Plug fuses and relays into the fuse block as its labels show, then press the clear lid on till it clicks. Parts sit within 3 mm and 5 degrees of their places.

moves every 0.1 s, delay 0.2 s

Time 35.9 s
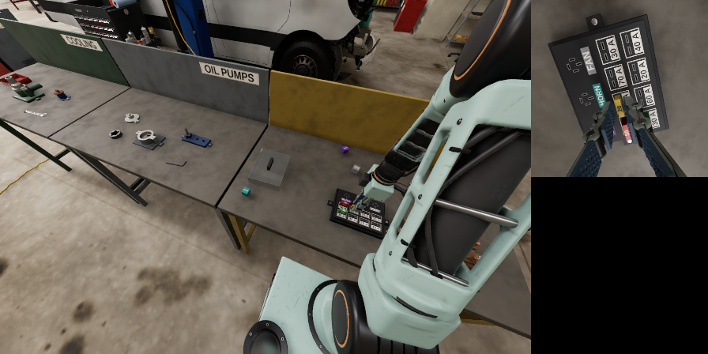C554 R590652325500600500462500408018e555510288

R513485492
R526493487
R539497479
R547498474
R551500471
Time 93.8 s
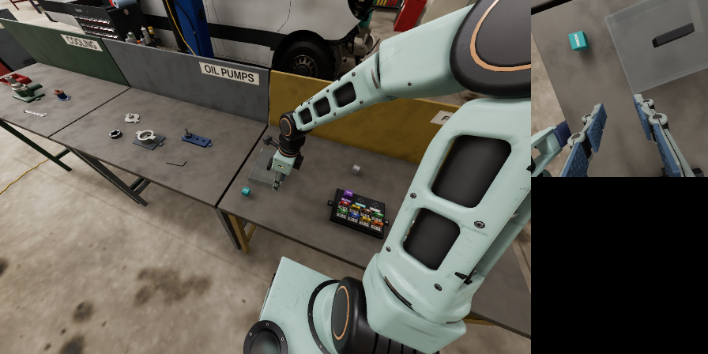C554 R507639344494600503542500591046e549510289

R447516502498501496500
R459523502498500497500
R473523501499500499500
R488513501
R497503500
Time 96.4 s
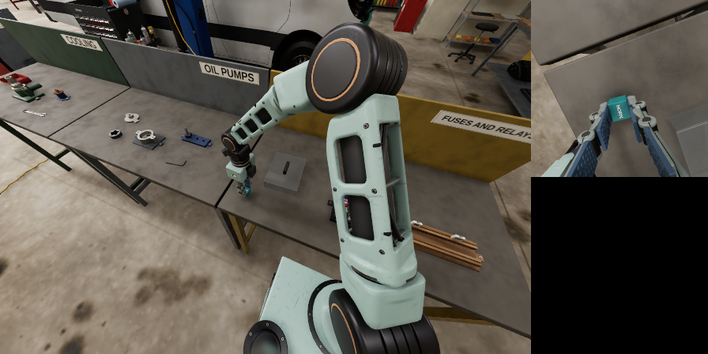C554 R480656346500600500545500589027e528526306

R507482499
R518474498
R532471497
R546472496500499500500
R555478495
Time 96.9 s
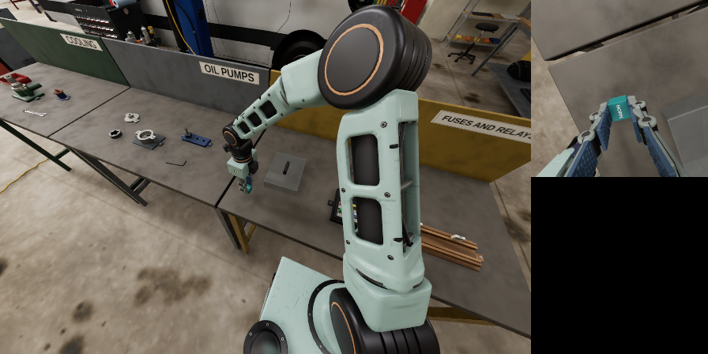C554 R485647345500600501545499589027e535518299

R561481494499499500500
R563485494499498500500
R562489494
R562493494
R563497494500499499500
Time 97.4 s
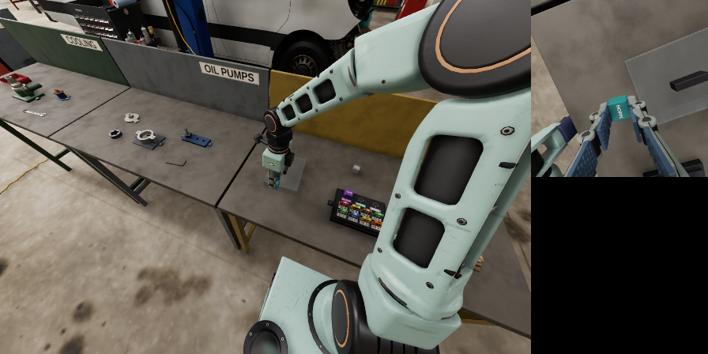C554 R516636342499600501543500590027e552508284

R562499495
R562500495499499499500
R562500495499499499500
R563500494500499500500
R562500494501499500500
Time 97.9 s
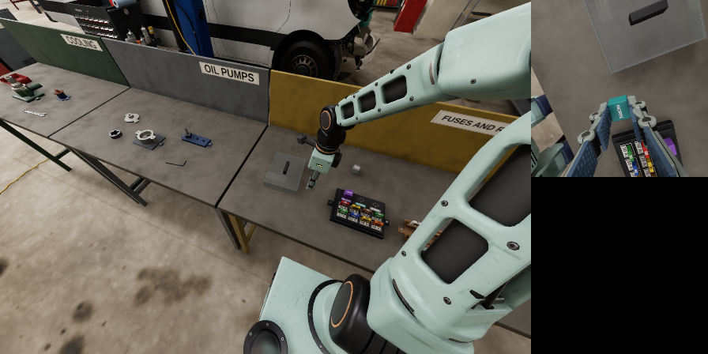C554 R548635339500600500542500591027e561505276

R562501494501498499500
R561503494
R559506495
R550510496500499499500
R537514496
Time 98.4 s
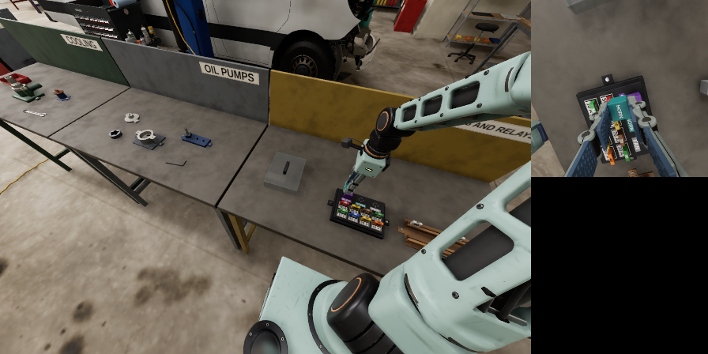C554 R586636335500600501539500592027e575508271

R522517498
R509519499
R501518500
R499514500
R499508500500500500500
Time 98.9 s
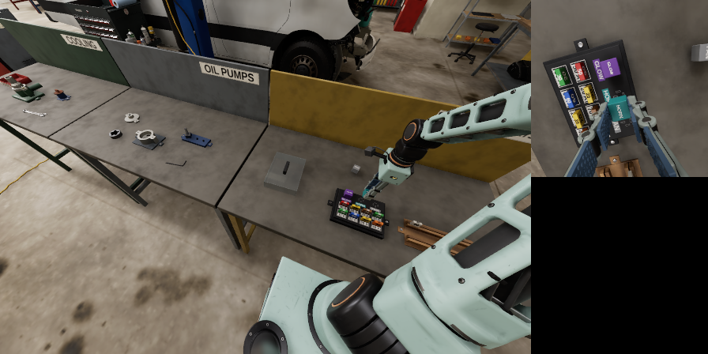C554 R600645334500600500539500592027e583513274

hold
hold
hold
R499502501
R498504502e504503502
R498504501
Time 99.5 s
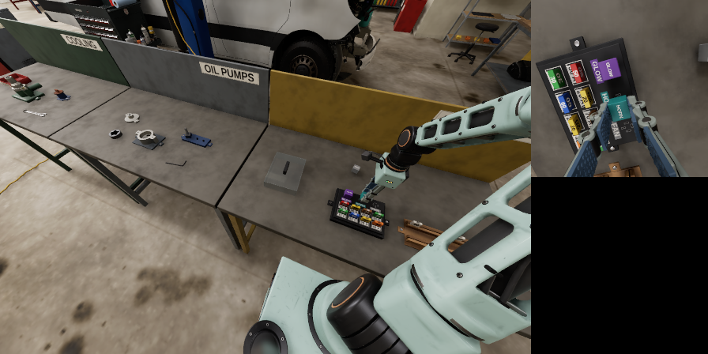C554 R600648334500600500539500592027e584514276

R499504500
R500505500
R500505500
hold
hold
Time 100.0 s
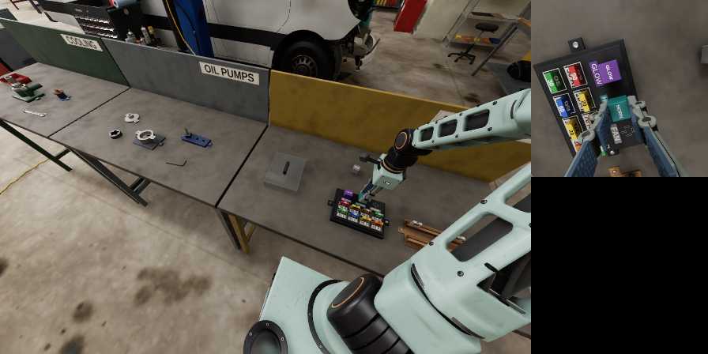C554 R599650335500600500539500592027e586516277

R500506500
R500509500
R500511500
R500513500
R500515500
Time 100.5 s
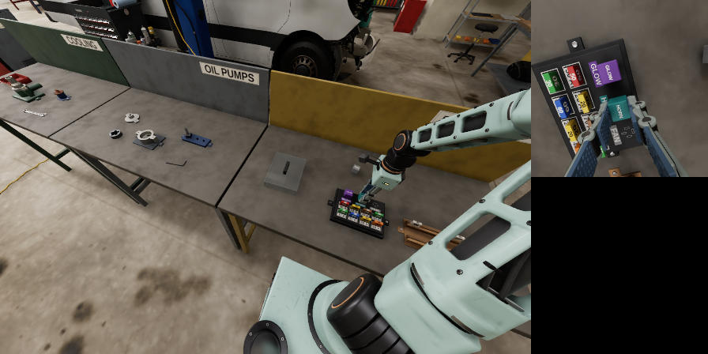C554 R600651335500600501538499592027e586516278

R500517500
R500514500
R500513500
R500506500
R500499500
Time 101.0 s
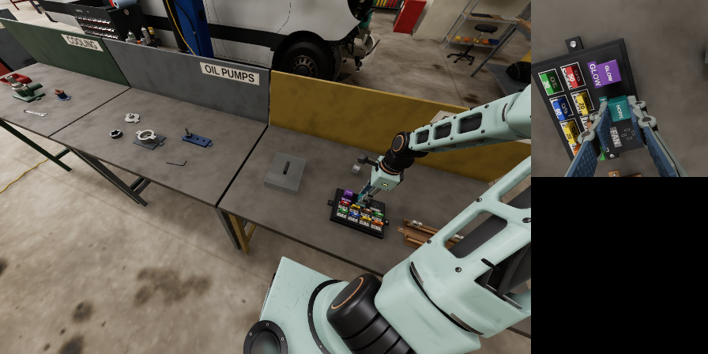C554 R600652335501600500538500592027e587517279

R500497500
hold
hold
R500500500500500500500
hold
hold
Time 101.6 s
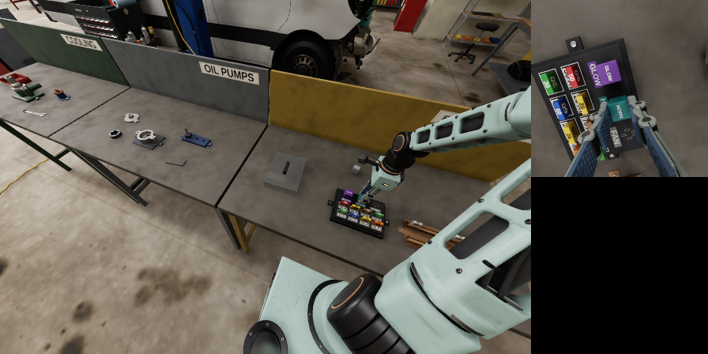C554 R599652334500600500538500592027e586516278

hold
R500500499500500500510
hold
hold
hold
R500497500
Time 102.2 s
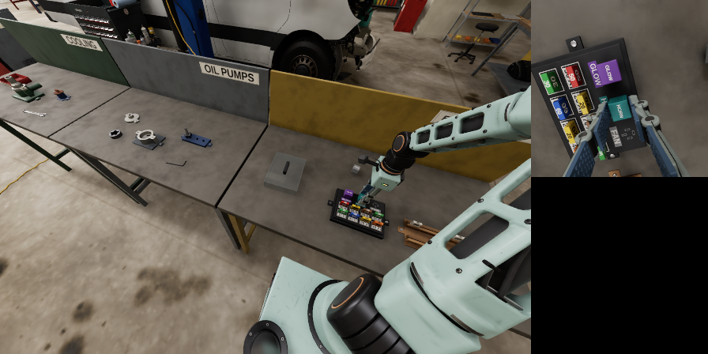C554 R599652334500600500538500592037e586516278

R500491501
R500485501
R500481500
R501482506500501500509
R504489520500503500500
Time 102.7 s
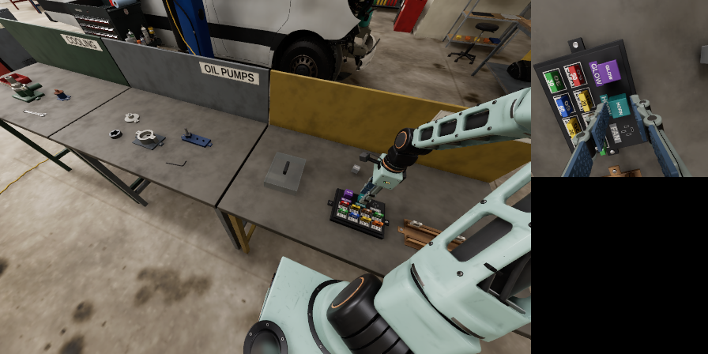C554 R599647334500600500538500592037e584514275

R507497535500506501500
R510500549500508501500
R511502556500509500500
R511505560500510499500
R511509555500510499500
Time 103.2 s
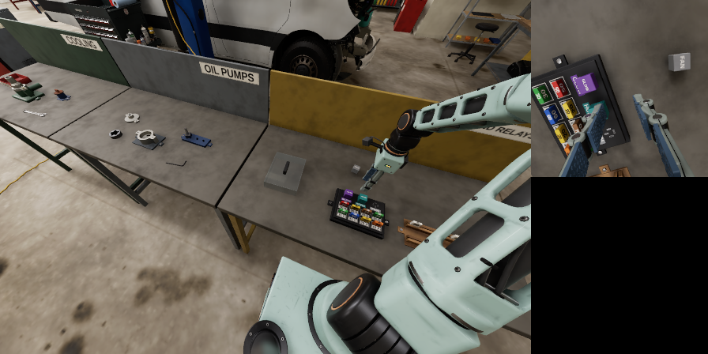C554 R603643352499600500547500588046e587522286

R509513546501508500500
R506513532501505500500
R503508516501503499500
hold
hold
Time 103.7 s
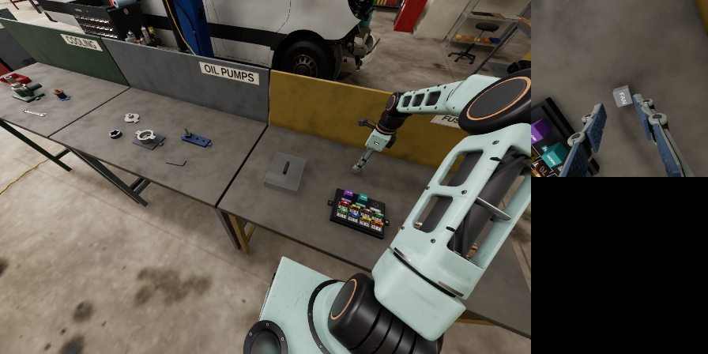C554 R607648376499600499560501580046e588538301

hold
hold
R499506500500496500500
R498511500500494500500
R498515500500496500500
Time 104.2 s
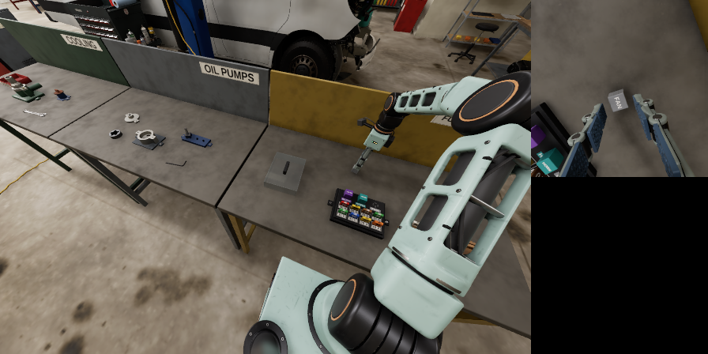C554 R607648376500600500559500580046e588538301

R499515500
R500512499
R501506500
hold
R500501500
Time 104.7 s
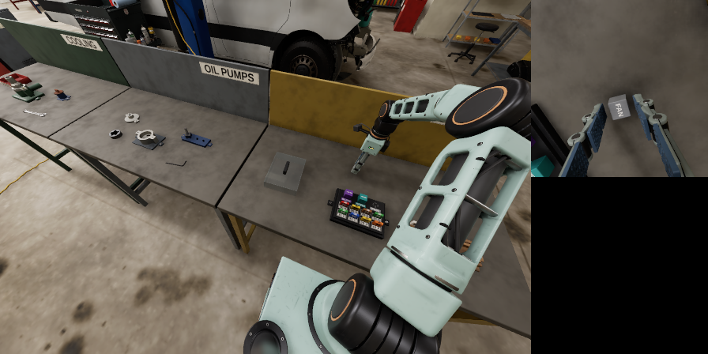C554 R607655376500600500555500583046e589541303

hold
hold
R500500500500500500472
hold
hold
hold
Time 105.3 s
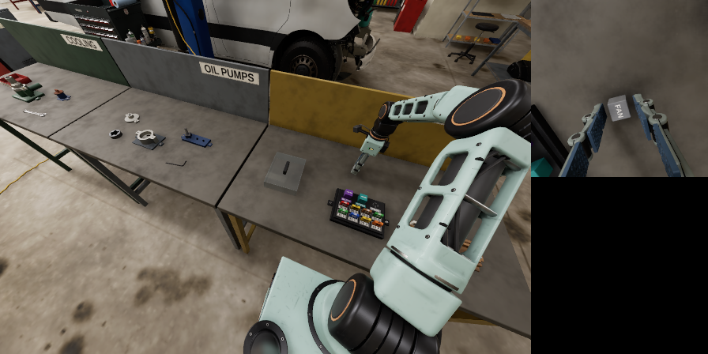C554 R607656376500600500555500583039e589541303

hold
hold
hold
hold
R500499500
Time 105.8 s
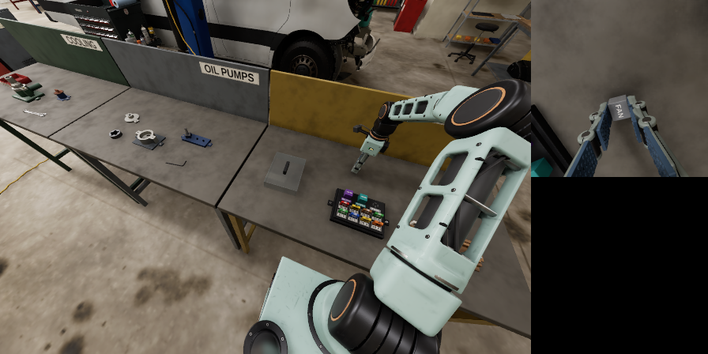C554 R607656376500600500555500583027e589541303

R500493500
R500486498500499500500
R502478487500498500500
R504472474500497500500
R504472461500496501500
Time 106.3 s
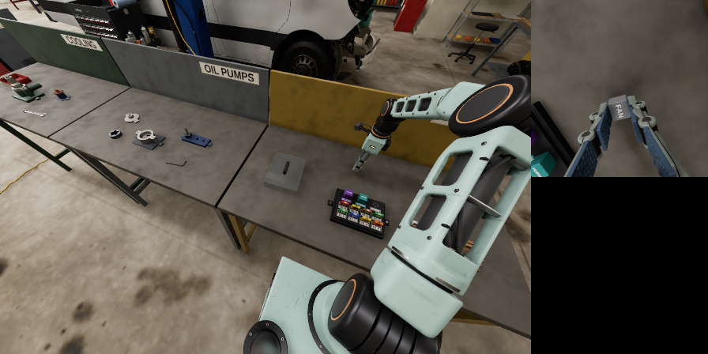C554 R607650374500600500554500584027e589537300

R505478453500495501500
R506485450499494501500
R506490450499494501500
R506495449499494500500
R506500450499494500500
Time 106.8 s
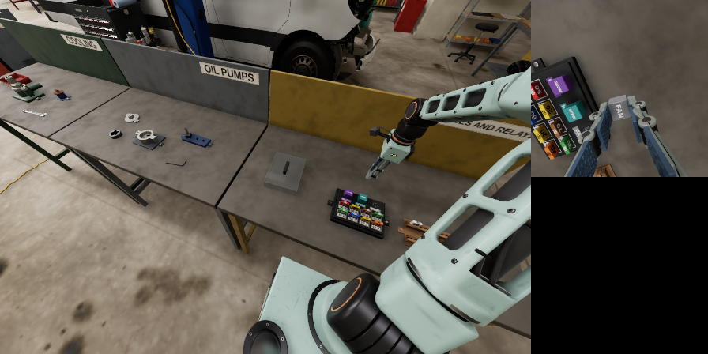C554 R610640349500600501546499589027e588519280

R505503458499495500500
R504506468499496501500
R502511483
R501517495
R500516500
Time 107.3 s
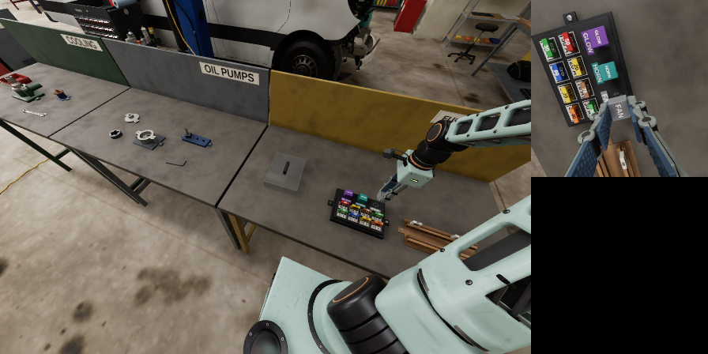C554 R613642329499600500538500592027e588514270

R500511501500500499500
R499505500
hold
R500500500
hold
